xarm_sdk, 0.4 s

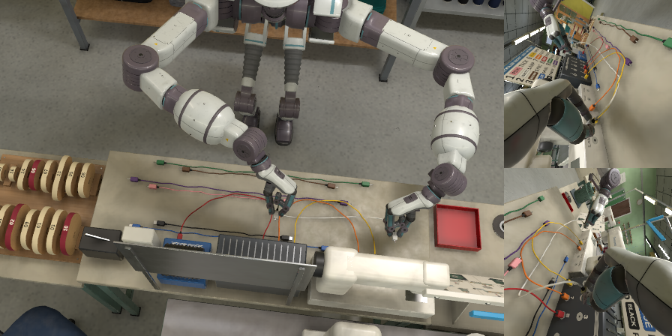R 878 97 186, 58 -5 -82, 17 98 6, 1, tips 20 43 153, 24 73 155, 9 56 79. L 875 496 115, 56 1 -83, -17 98 -11, 1, tips 20 -42 153, 25 -73 155, 9 -55 79. Base. Camera 1466 73 1757, -42 -4 -91, -13 99 1
right.set_servo_cartesian([878.4, 97.3, 186.3, 175.7, 35.1, 167.7])
right.set_gripper_position(9)
right.move_thumb(20.2, 43.1, 152.9)
right.move_index(24.1, 73.4, 155.0)
right.move_middle(9.0, 56.1, 79.0)
left.set_servo_cartesian([874.7, 496.0, 115.0, -172.6, 33.6, -166.1])
left.set_gripper_position(9)
left.move_thumb(20.1, -42.4, 153.1)
left.move_index(24.8, -72.7, 155.2)
left.move_middle(9.0, -55.5, 78.6)
base.move(0.0, 0.0, 0.0)

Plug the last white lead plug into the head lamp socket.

right.set_servo_cartesian([912.0, 122.2, 177.8, 175.2, 34.8, 174.7])
right.set_gripper_position(0)
right.move_thumb(22.6, 57.9, 148.6)
right.move_index(26.5, 58.2, 150.0)
right.move_middle(9.0, 56.1, 78.9)
left.set_servo_cartesian([907.4, 498.1, 106.5, -172.6, 33.3, -173.0])
left.set_gripper_position(0)
left.move_thumb(22.6, -57.5, 148.3)
left.move_index(26.3, -57.4, 149.5)
left.move_middle(9.0, -55.5, 78.5)
